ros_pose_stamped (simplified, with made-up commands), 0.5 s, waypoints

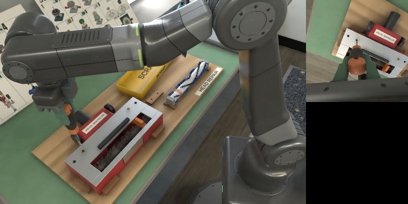R 609 84 1121, 0 0 -100, 7 -100 0, 31. Base. Camera 306 434 1600, 15 -66 -74, -98 -19 -3
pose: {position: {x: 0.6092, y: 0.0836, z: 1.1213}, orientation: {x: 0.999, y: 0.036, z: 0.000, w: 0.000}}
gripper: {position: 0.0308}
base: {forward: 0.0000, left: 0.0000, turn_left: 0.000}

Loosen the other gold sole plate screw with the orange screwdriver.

pose: {position: {x: 0.6016, y: 0.0679, z: 1.1373}, orientation: {x: 0.999, y: -0.047, z: -0.001, w: 0.000}}
gripper: {position: 0.0216}
base: {forward: 0.0000, left: 0.0002, turn_left: 0.000}
